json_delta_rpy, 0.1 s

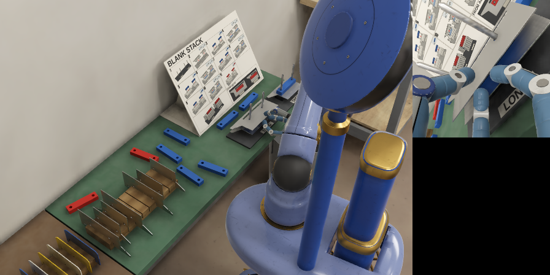R 276 -353 57, 97 -16 -17, -17 1 -99, 20, tips 0 -16 147, 17 10 146, -16 9 147. Base. Camera -226 1026 1379, 34 -63 -70, -88 -47 -1

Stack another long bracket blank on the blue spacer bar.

{"arm": {"position": {"x": -4.8, "y": 2.2, "z": 20.1}, "rotation": {"roll": 0.2, "pitch": 0.6, "yaw": 2.7}, "grip": 0.13, "index": {"index_x": -1.3, "index_y": -0.6, "index_z": -0.5}}}
